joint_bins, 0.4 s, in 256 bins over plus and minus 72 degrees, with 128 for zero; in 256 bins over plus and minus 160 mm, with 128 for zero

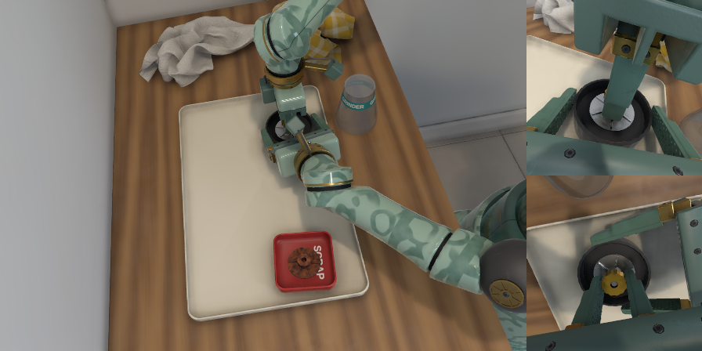R joints 80 16 -91 64 105 -93 62, 566 -104 52, 0 0 -100, -26 97 0, 28. L joints 41 3 -45 61 -107 40 -76, 563 -98 35, 35 -86 -38, -93 -38 0, 94. Torso joints 321. Base. Camera 507 468 766, 12 -52 -84, -99 -7 -9

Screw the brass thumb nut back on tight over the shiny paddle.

130 128 124 129 130 131 199 0 128 128 128 128 128 128 128 193 128 128 128 128
